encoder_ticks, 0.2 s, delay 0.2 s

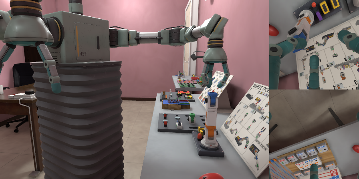R joints 101 80 -85 130 -123 126 126, 328 -381 349, 0 0 -100, 49 87 0, 142, tips 0 -82 147, 71 41 147, -71 41 147. L joints 89 33 -85 74 125 -112 14, 601 218 287, 2 -3 -100, -43 90 -4, 49, tips 0 52 146, 20 -12 147, -20 -11 146. Torso joints 423. Base. Camera 763 -602 413, -56 81 -18, 82 57 -2
3197,2960,1083,3524,653,3481,3478,142,0,-82,147,71,41,147,-71,41,147,3062,2421,1083,2895,3471,773,2205,49,0,52,146,20,-12,147,-20,-11,146,423,0,0,2048

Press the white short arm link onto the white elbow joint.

3197,2961,1083,3523,653,3481,3477,142,0,-82,147,71,41,147,-71,41,147,2957,2526,1110,2920,3376,839,2084,49,0,52,146,20,-12,146,-20,-11,147,423,0,0,2048
